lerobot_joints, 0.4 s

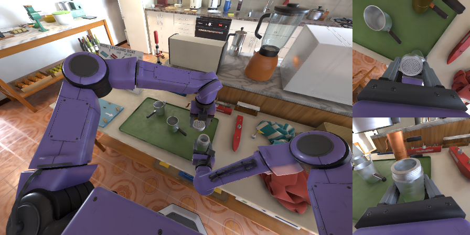R joints 97 3 42 117 -31 109 103, 478 14 50, 94 20 -26, 21 -98 0, 60. L joints 119 22 64 94 90 89 51, 495 53 173, 0 1 -100, 26 -97 0, 57. Torso joints 668. Base. Camera 123 27 631, 62 23 -75, 34 -94 0
{"right_j1.pos": 97.5, "right_j2.pos": 3.5, "right_j3.pos": 41.8, "right_j4.pos": 116.6, "right_j5.pos": -31.3, "right_j6.pos": 108.6, "right_j7.pos": 102.6, "right_grip.pos": 64, "left_j1.pos": 118.8, "left_j2.pos": 21.9, "left_j3.pos": 63.7, "left_j4.pos": 94.4, "left_j5.pos": 89.6, "left_j6.pos": 89.4, "left_j7.pos": 51.3, "left_grip.pos": 61, "t1.pos": 668.3, "forward.pos": 0.0, "left.pos": 0.0, "turn_left.pos": 0.0}

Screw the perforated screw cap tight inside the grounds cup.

{"right_j1.pos": 97.5, "right_j2.pos": 3.5, "right_j3.pos": 41.9, "right_j4.pos": 116.6, "right_j5.pos": -31.2, "right_j6.pos": 108.6, "right_j7.pos": 102.6, "right_grip.pos": 53, "left_j1.pos": 114.7, "left_j2.pos": 16.3, "left_j3.pos": 65.4, "left_j4.pos": 98.7, "left_j5.pos": 87.5, "left_j6.pos": 83.9, "left_j7.pos": 76.5, "left_grip.pos": 51, "t1.pos": 668.3, "forward.pos": 0.2, "left.pos": 0.0, "turn_left.pos": 0.0}
